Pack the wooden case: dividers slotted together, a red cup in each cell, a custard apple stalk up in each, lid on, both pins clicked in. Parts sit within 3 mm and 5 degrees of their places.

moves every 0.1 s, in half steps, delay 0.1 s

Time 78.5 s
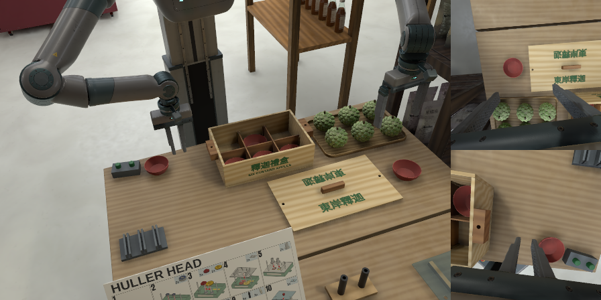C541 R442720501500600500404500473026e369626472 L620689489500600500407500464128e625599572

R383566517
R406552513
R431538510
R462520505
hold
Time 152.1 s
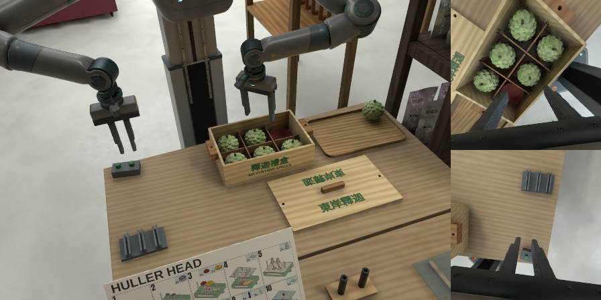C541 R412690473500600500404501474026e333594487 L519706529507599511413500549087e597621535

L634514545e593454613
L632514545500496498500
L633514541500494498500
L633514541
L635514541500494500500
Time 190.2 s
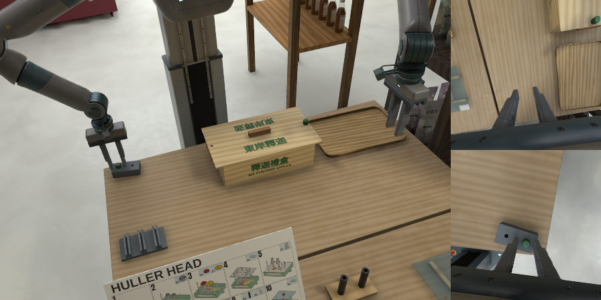C541 R385735504500600500404500473036e326607500 L615689476500600500474500597034e620588555

hold
R500498502500500500464
hold
hold
hold
R500490502
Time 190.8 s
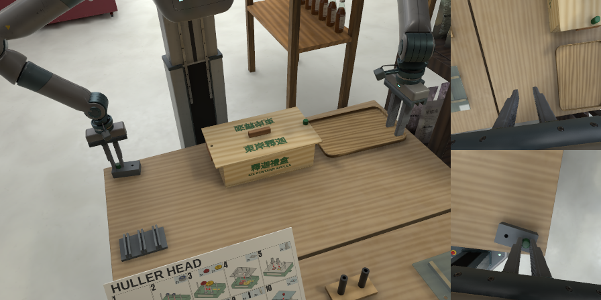C541 R385735504500600500404500473018e326606500 L615689476500600500474500597034e620588555

R500474502
R506446501
R516416501
R544408502
R581422501
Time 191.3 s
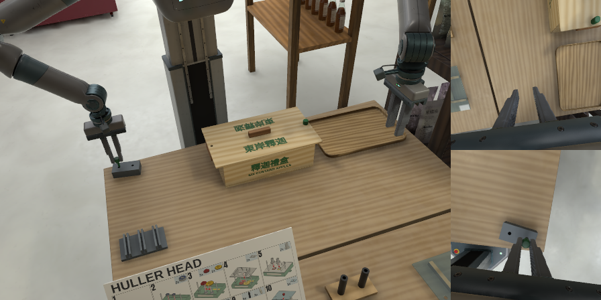C541 R387725503500600500404500473018e324602502 L615689476500600500474500597034e620588555

R614446501e556540437
R632462500
R636466499
R638466501
R636466503
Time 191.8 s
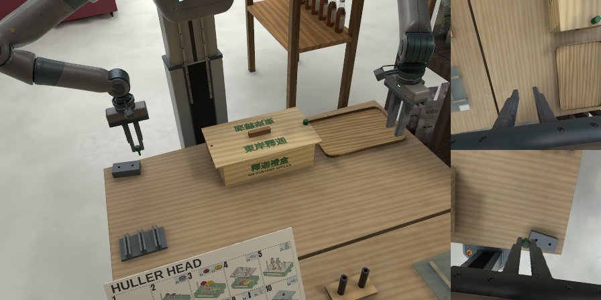C541 R411714503500600500404500473018e334609491 L615689476500600500474500597034e620588555

R636466503e627558418
R636468503
R636466501
R636468501
R636468501
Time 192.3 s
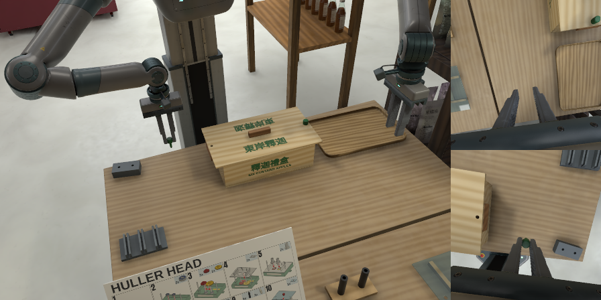C541 R440707503500600500404500473018e360622474 L615689476500600500474500597034e621588555

R634474501
R632484500
R614496501500500498500
R587510502
R553512502
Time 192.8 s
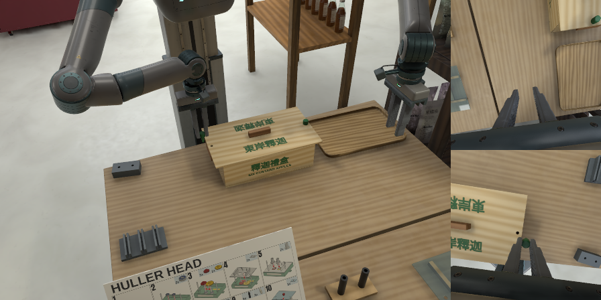C541 R468704503500600500404500473018e391628465 L615689476500600500474500597034e621588555

R524510502
hold
hold
hold
L498498502
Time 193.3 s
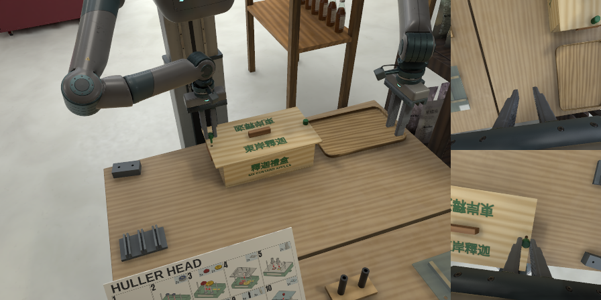C541 R473705503500600500404500473018e397631465 L615689476500600500474500597034e621588555

hold
hold
R494498501
hold
hold
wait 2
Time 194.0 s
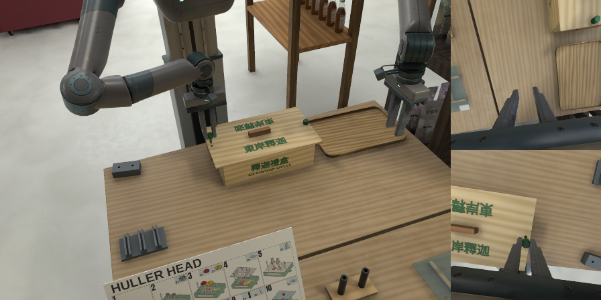C541 R473705503500600500404500473018e397630465 L615689476500600500474500597034e621588555

R498508500
R500516498500500502500
R498524500
R500524500
R498526502
R498526502
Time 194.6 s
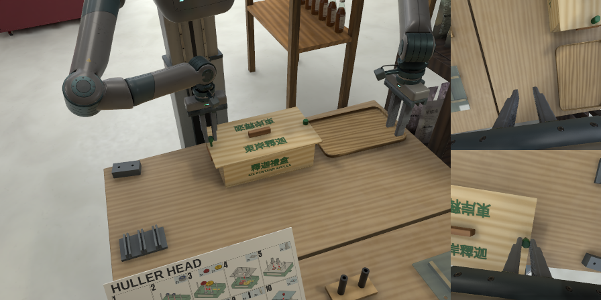C541 R473709502499600500404499473018e397632466 L615689476500600500474500597034e621588555

R498528502
R498530502
R498532500
R498530500
R498526500
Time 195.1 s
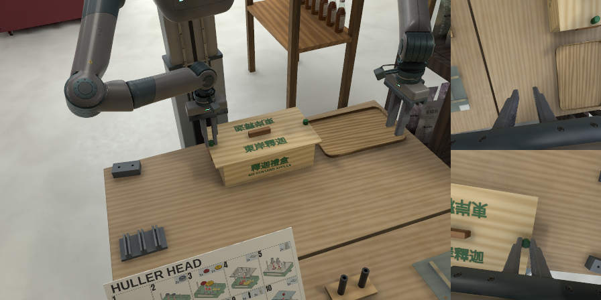C541 R473714503499600500404499473018e397634468 L615689477500600500474500597034e621588555

R498516500
R498516500
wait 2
R498506500
R498498500500500498511
R498496500
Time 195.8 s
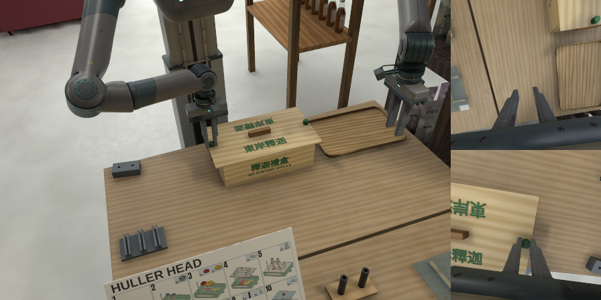C541 R473715503499600500404499473023e397635468 L615689476500600500474500597034e620588555

R498492502
R498484502
R498478502
R500472502
R500472502
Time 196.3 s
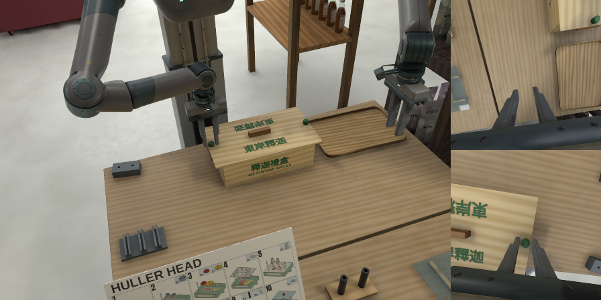C541 R473713502500600500404500473029e397634467 L615689476500600500474500597034e621588555

R498480502
hold
R498496502
R498498502500500500470
hold
